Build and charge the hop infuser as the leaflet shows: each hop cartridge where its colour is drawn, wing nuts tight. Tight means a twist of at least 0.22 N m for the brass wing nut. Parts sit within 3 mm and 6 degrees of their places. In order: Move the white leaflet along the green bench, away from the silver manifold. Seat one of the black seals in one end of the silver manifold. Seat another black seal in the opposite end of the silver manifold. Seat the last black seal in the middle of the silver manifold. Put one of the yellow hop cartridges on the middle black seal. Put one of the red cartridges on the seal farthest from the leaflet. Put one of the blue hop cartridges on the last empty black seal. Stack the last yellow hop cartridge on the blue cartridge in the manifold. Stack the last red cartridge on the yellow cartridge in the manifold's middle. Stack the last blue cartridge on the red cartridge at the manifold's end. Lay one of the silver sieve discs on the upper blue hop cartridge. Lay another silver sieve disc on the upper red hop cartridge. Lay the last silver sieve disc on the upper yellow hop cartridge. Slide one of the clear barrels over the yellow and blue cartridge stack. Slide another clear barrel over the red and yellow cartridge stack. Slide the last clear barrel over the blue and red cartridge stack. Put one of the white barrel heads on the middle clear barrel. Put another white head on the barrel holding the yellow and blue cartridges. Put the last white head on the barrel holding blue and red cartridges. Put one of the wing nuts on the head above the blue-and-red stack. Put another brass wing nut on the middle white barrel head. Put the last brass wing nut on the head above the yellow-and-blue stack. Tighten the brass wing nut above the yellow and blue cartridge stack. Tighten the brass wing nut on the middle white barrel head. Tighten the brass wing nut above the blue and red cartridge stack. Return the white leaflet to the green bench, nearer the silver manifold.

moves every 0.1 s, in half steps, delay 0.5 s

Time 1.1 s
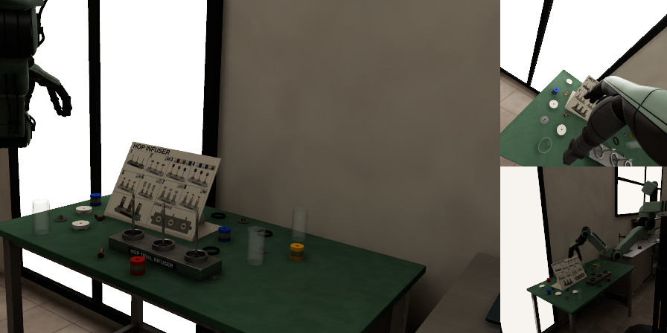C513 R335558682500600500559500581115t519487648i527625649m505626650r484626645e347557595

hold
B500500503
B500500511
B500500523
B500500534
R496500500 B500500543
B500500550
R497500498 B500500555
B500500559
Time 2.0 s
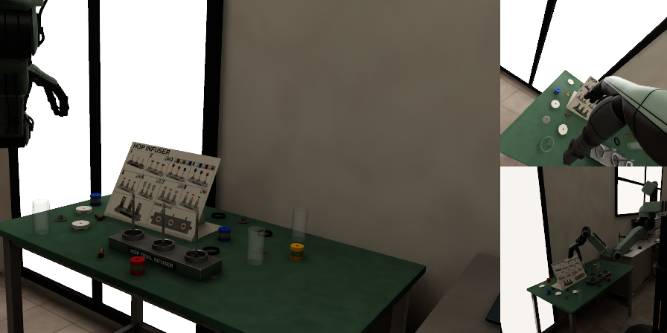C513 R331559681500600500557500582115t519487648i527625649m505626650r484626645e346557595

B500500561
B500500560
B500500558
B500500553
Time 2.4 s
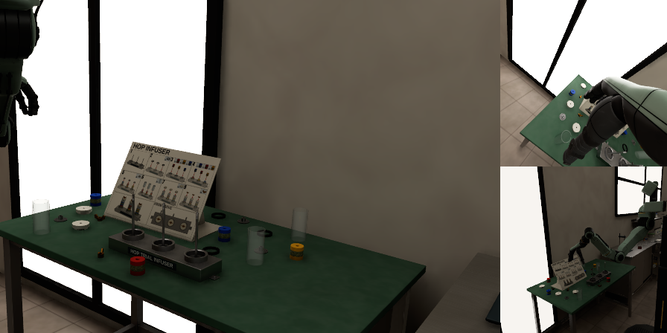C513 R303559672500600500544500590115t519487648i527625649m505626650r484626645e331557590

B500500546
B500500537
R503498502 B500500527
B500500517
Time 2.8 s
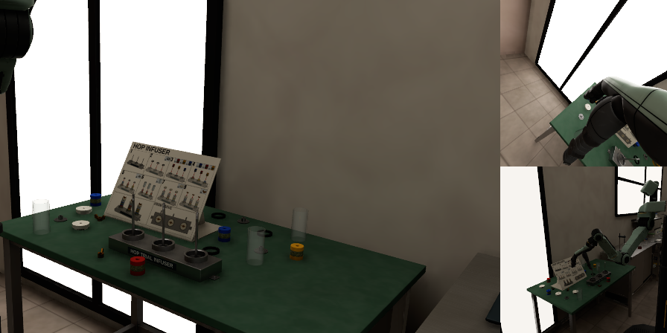C513 R277559660500600500528500596115t519487648i527625649m505626650r484626645e319557583

R505500503 B501500507
R503500502 B510500501
B524500499
B535500499
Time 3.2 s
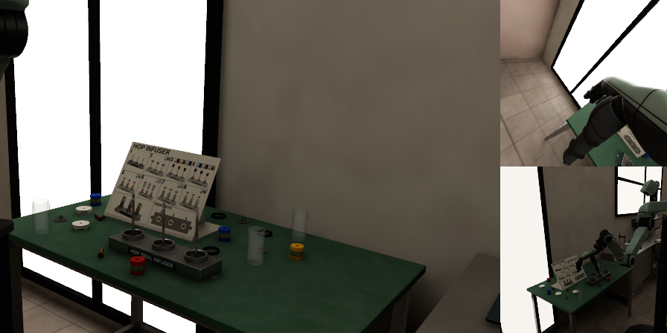C513 R257559646500600500515500599115t519487648i527625649m505626650r484626645e309557576

B538500499
B532500499
B519500499
B506500496
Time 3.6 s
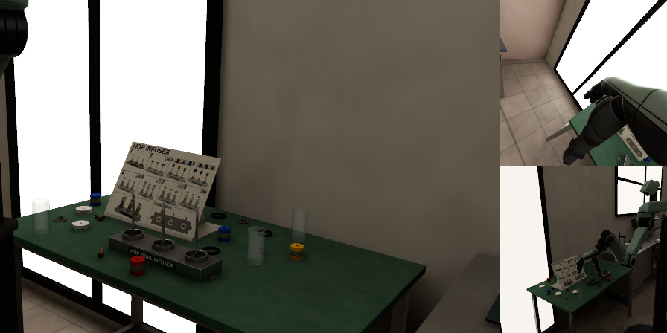C513 R255558646500600501513499599115t519487648i527625649m505626650r484626645e307557576

B500500485
B499500470
R505502508 B499500461
B500500461
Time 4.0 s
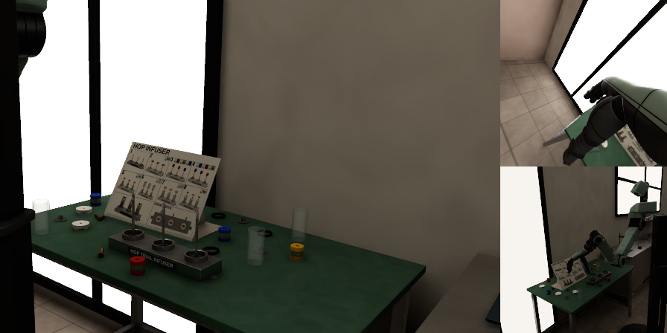C513 R258559664500600499514501599115t519487648i527625649m505626650r484626645e309557591

B500500471
B500500486
R495496490
hold
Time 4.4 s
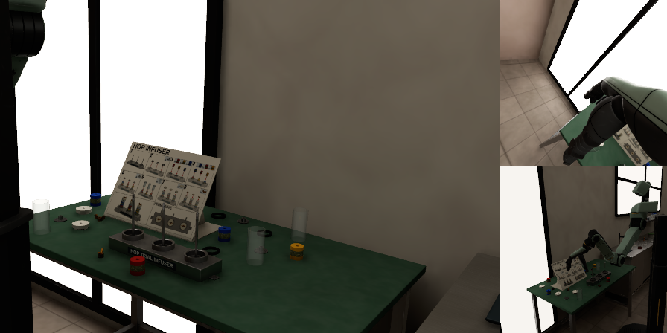C513 R266558668500600500520499598115t519487648i527625649m505626650r484626645e312557595

hold
hold
hold
hold
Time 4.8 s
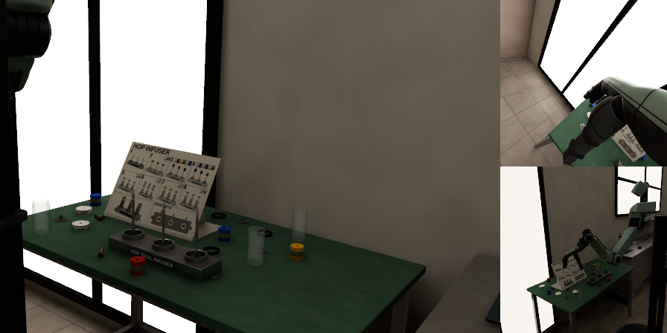C513 R277558676500600500527500596115t519487648i527625649m505626650r484626645e319557600

hold
hold
hold
hold
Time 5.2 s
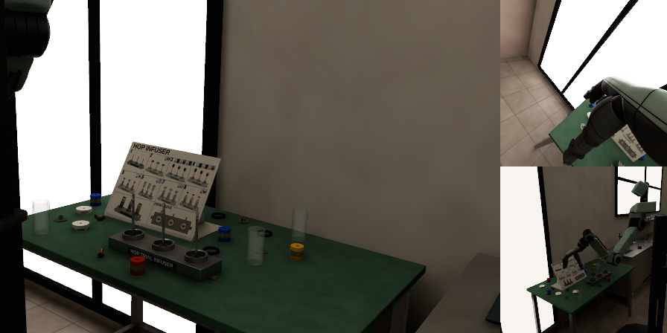C513 R277559676500600500526500596115t519487648i527625649m505626650r484626645e319557600

Rr500499500
Ri501500500m501500500r500479501
Ri503500500m502500500r500444487
Rm503500500r502427452
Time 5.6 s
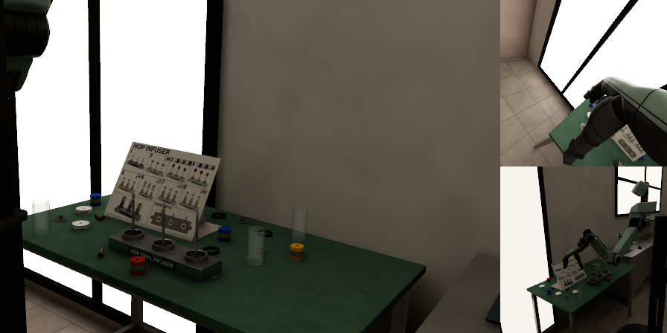C513 R277558676500600500526500596115t519487648i527625649m505626650r484626645e319557600

Rr503449440
Rr503479454
Rr501497481
Rr500499492
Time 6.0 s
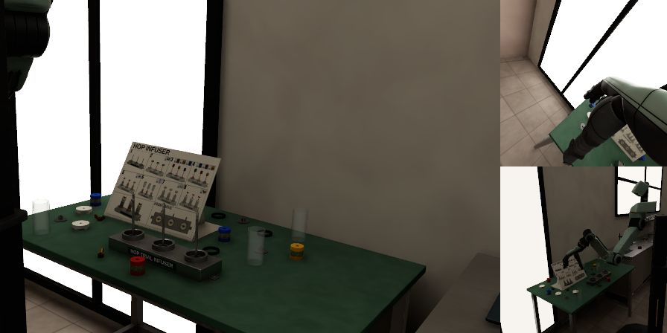C513 R277558676500600500526500596115t519487648i528625649m506626650r484613646e319557600

Rt500501500i500496501m500499500r500501495
R508496505t500505501i500493501m500495500
R520490513t500508501i501490501m500492500
R542488527500502500500t500510501i501490500m500490500
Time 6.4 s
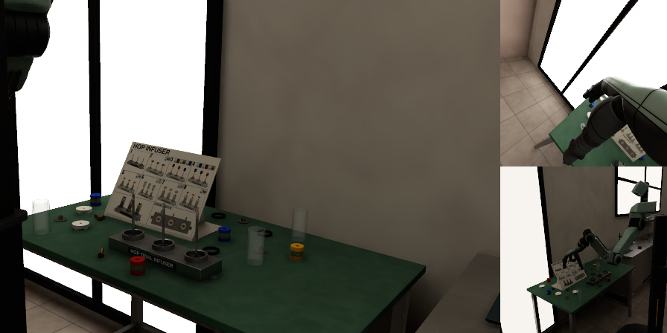C513 R277558676500600500526500596115t519487647i530625649m508626650r487548586e319557600

R564492541500504500500t500510500i500490499m500489500
R581496552499506502500t500510500i500490500m500489500
R588498556499506502500t500510500i500490500m500489500
R590500556498504499500t500511500i500489500m500489500
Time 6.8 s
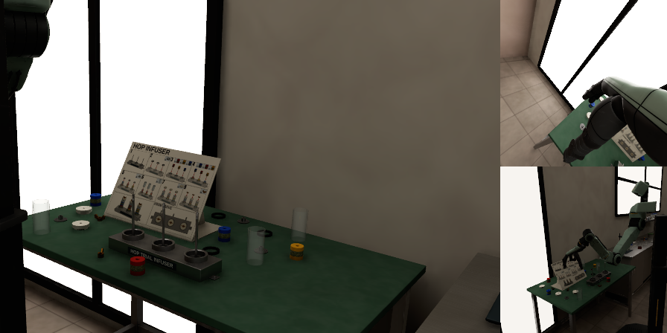C513 R278558677500600500526500596112t520490648i530619650m508623650r487549580e319557600

R593502555498506499500t500512500i500489500m500489500
R592504552500506500500t500511500i500489500m500489500
R594506550500504500500t500510500i500489500m500489500
R595508549500506500500t500509500i500489500m500489500
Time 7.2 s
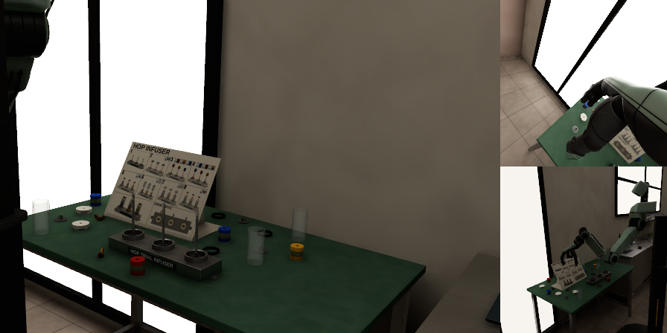C513 R295556688499600499530501595082t520504649i531604650m508607650r487549580e328557607

R596506547500506500500t500509500i500495500m500494500
R595508544500506500500t500508500i500497500m500495500
R596508543t500503500i500499500m500496500
R597510541502504501500t500503500
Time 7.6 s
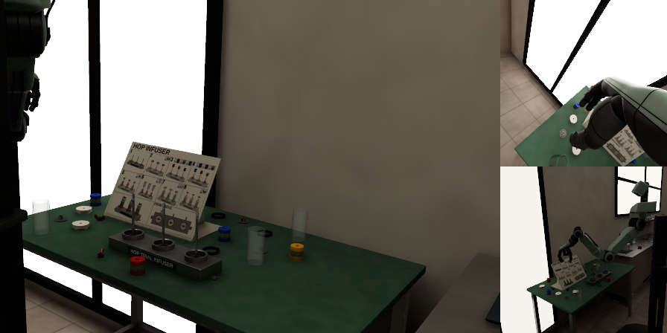C513 R313557698500600498533502594058t520517649i531592650m508595650r487549580e336557613

R598510539502506501500t500504499i500496499m500497499r500500499
R601512536500506500500t500501500i500499500m500499500r500499500
R600512533500506500500
R601512531500506500500t500499500
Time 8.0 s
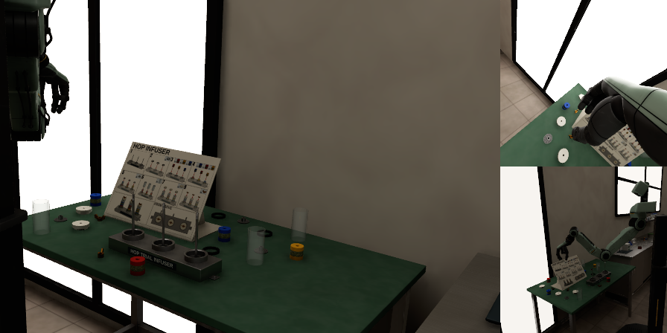C513 R334559708499600497537503593039t520527649i531584650m508586650r487549580e348557618

R602514530501506498500i500501500
R600514529501504498500
R601516524500504500500
R602516523500506500500
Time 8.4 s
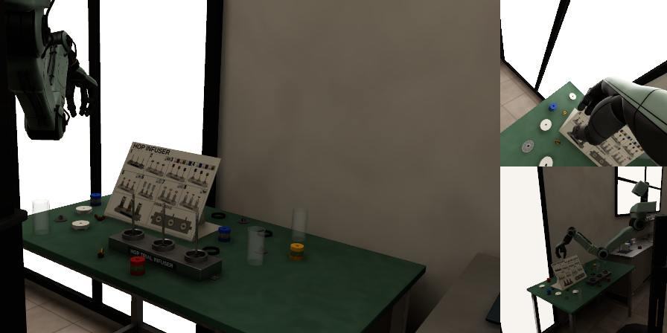C513 R357561717498600497540504591034t520529648i531582650m508583650r487548580e360556622

R603518521500506500500
R602520518502506501500
R603522516503506499500
R602524515501506498500
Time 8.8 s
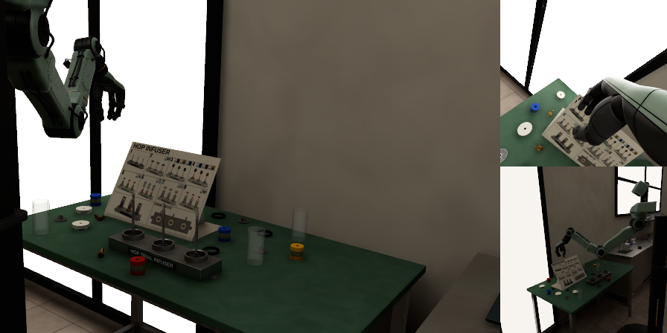C513 R379565724499600496544504590035t520529648i531583650m508583650r487548580e372555625

R602526515500506500500
R600532512500504500500
R598536510500504500500
R587544508501506498500
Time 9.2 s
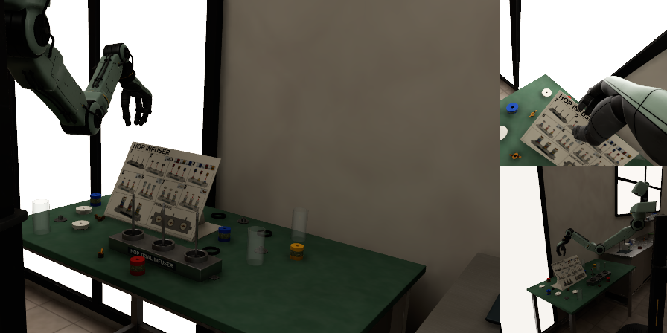C513 R402569728497600496548505588035t520529648i531583650m508583650r487548580e383552627

R569546507503504499500
R540544504503502499500
R515532503501502498500
R502518501
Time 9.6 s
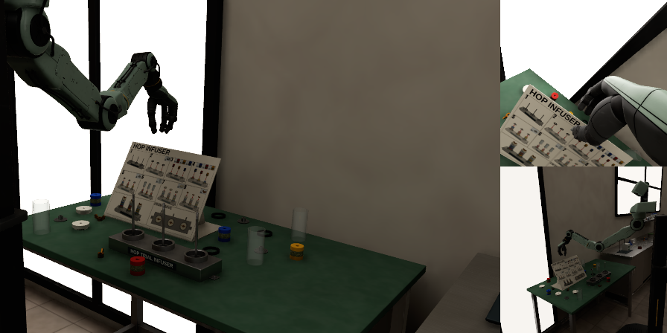C513 R425576731497600495551506586035t520529648i531583650m508583650r487548580e395548627

hold
hold
hold
R496508495t500502500i500497500m500497500
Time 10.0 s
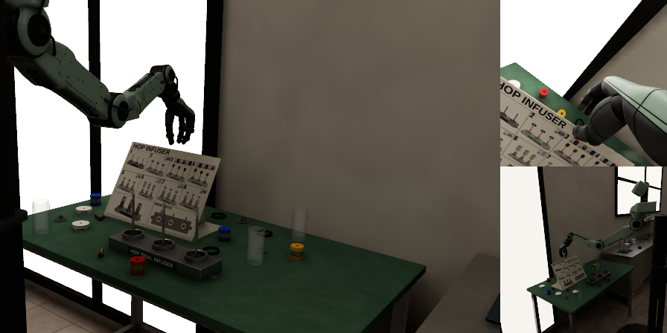C513 R438585732497600495553506585035t520529648i531583650m508583650r487548580e402546627

R493516488502502501500t500504500i500495500m500495500
R489526484i500495500m500495500
R487534482500500500500t500504500i500495500m500495500
R489534484t500503500i500495500m500495500
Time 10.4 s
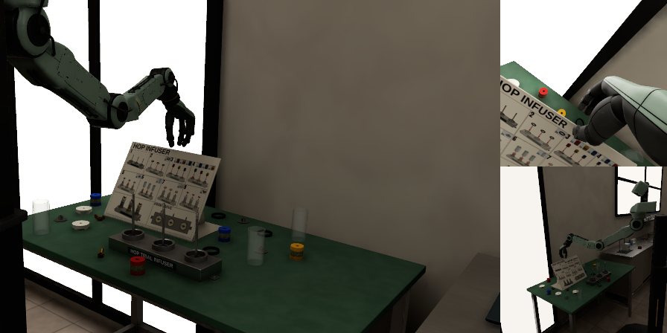C513 R438586732497600495553505584035t520529648i531583650m508583650r487548580e402546627

R491528487t500503500i500495500m500495500
R495516492t499503500i500495500m500495500
R498508496t499504500i500495500m500495500
Ri500495500m500495500
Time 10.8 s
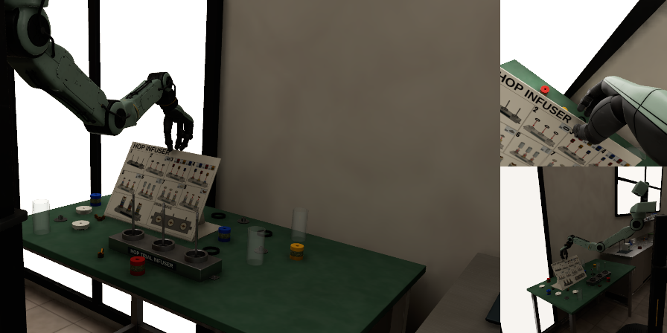C513 R436591730497600496554505584027t520532648i531578650m508578650r487548580e401551624

Rt500504500i500494500m500495500
R500500500t500504500i500494500m500494500
Rt500504500i500494499m500500499
Rt500504500i500500499
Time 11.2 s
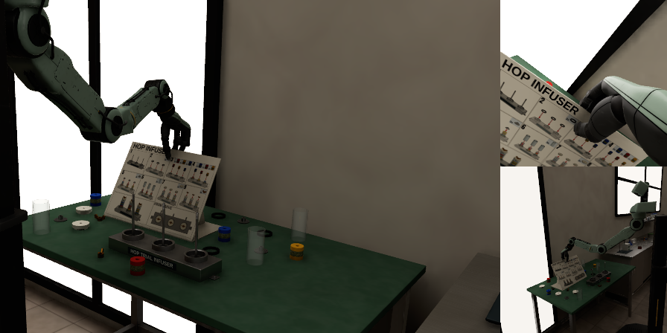C513 R435596727497600496554505584016t519536648i531571650m508571650r487548580e399556621

Rt500504500m500503500
Rt500504500
Rt500504500
Rt500504500i499500500
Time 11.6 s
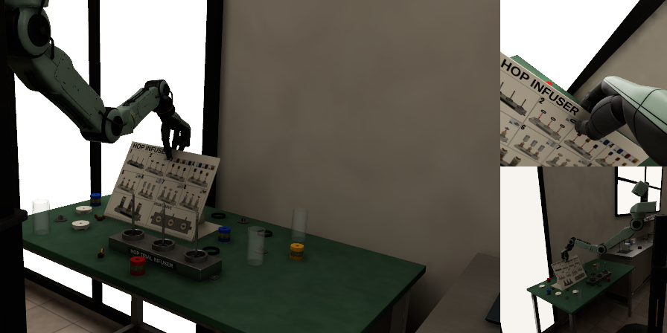C513 R435596727497600496554505584006t519541648i531566650m508566650r487548580e399555621

R499498497t500505500
R495492490t501507498i499496499m500495498r500501499
R487486480t502516494i498490497m499491496r500500496
R478480464t503523490i498486495m499487494
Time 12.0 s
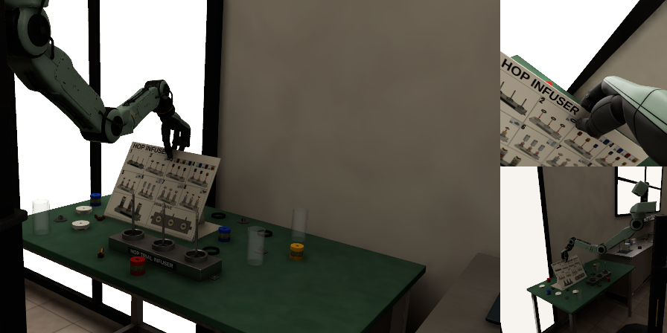C513 R435596727497600496554505584004t520545649i531568650m508569650r487548580e399556621

R471474453r500500496
R467474448t502523490i498487495m499488494r500500496
R467476448
R474476459r500500497
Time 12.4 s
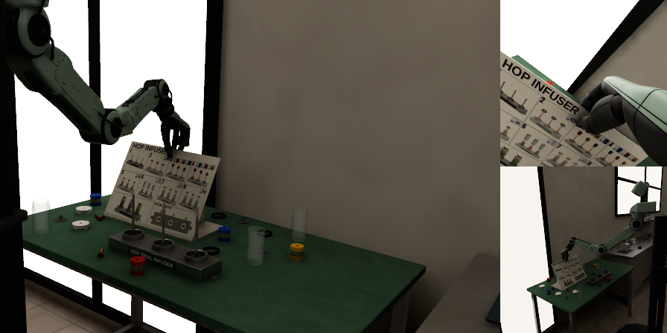C513 R434595726497600496554505584001t520548649i531568650m508568650r487548579e399556620

R484472473m500489495r500501497
R491464487
R498462496t503523490i497490496m499490495r500501497
R500464500
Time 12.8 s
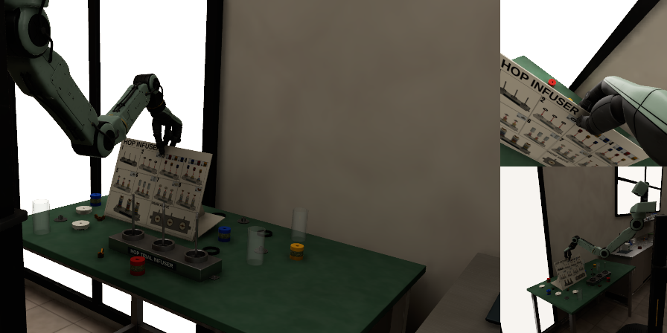C513 R427590715497600497554504584000t520549648i531566650m508566649r487548574e396565614

R500472500
R500482500r500502498
hold
R501496498
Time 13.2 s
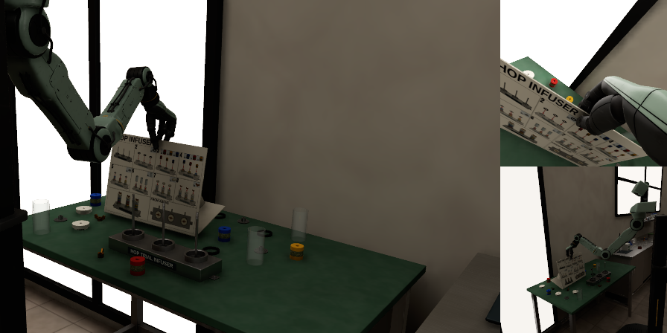C513 R424584710497600497554505584000t520549648i531565649m509566649r487549571e394568611

hold
hold
hold
R500490500
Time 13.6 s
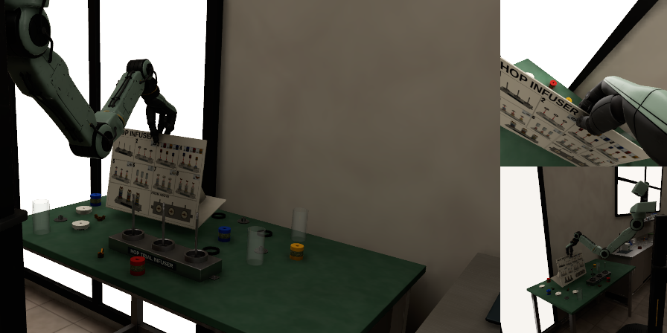C513 R424579710497600496554505584000t519549648i531565649m507566649r487551568e394565614

R501482498500502500500
R506470494500506500500
R510458488500510500500
R522448476500512500500
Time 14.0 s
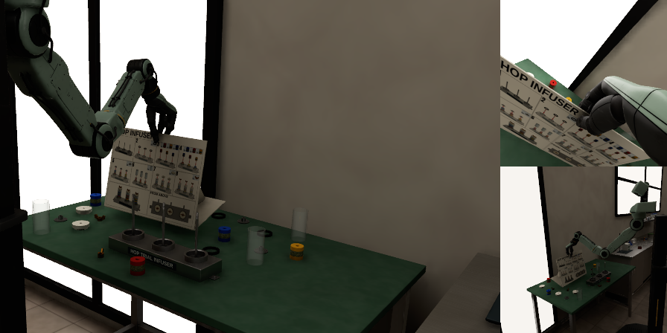C513 R424579710497600496554505584000t519549648i531565649m507566649r487551567e395565614

R536444466500514500500
R554442456500518500500
R568446446498520499500
R577452443498522499500
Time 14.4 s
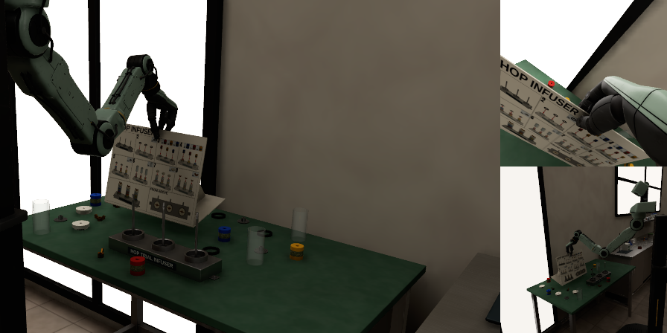C513 R425575709497600496557505582000t519549648i531565649m507566649r487551567e395564615

R586458444498522499500
R589464446497522501500t502523490m500491496
R591470447499522502500
R595474449500522500500
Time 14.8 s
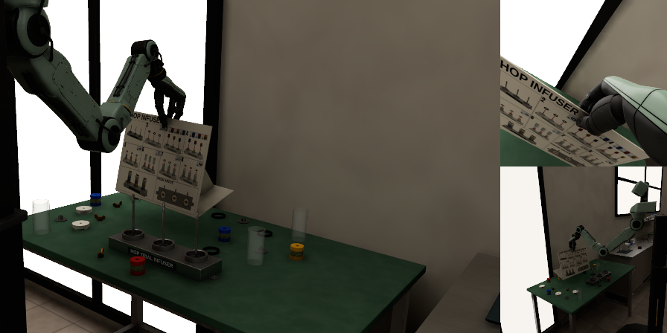C513 R436561700496600497568504574000t519549648i531565649m507566649r487551567e401561616

R596476450498522499500
R598478451498522499500
R597482453499522497500
R597484453499522497500
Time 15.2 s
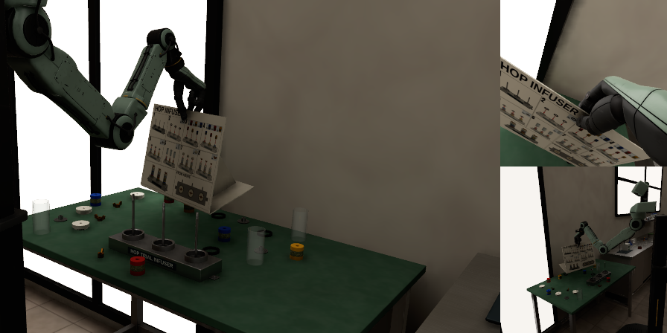C513 R453554689496600497578505562000t519549648i531565649m508566649r487551567e408559615

R597488453500520500500
R598488454500522500500
R597490453501522498500
R596492450501522498500
